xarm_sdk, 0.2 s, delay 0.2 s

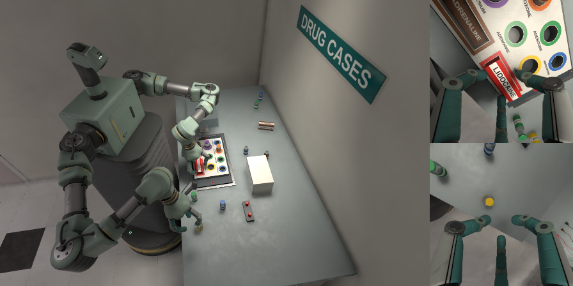R 479 -309 138, 32 -4 -95, 49 -85 20, 42, tips 0 -30 147, 25 15 147, -25 14 147. L 400 0 51, 12 6 -99, 91 39 13, 59, tips 0 38 147, 32 -19 147, -32 -18 147. Base. Camera 689 -615 947, -20 64 -74, 97 25 -4
right.set_servo_cartesian([478.6, -308.8, 137.6, 168.1, -14.5, 32.8])
right.set_gripper_position(253)
right.move_thumb(0.0, -29.5, 146.6)
right.move_index(25.0, 14.8, 146.8)
right.move_middle(-25.2, 14.3, 146.7)
left.set_servo_cartesian([399.7, 0.1, 51.0, 172.3, -0.2, 112.9])
left.set_gripper_position(351)
left.move_thumb(0.0, 37.5, 146.9)
left.move_index(32.3, -18.6, 146.7)
left.move_middle(-32.5, -18.5, 147.0)
base.move(0.0, 0.0, 0.0)

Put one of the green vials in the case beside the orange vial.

right.set_servo_cartesian([440.7, -189.0, 118.4, 173.6, -17.7, 36.1])
right.set_gripper_position(255)
right.move_thumb(0.0, -29.7, 146.5)
right.move_index(24.5, 14.6, 146.2)
right.move_middle(-24.9, 14.1, 146.2)
left.set_servo_cartesian([421.0, 26.8, 104.5, 172.0, 0.4, 117.9])
left.set_gripper_position(349)
left.move_thumb(0.0, 37.7, 146.5)
left.move_index(33.1, -19.1, 146.6)
left.move_middle(-32.1, -18.5, 146.6)
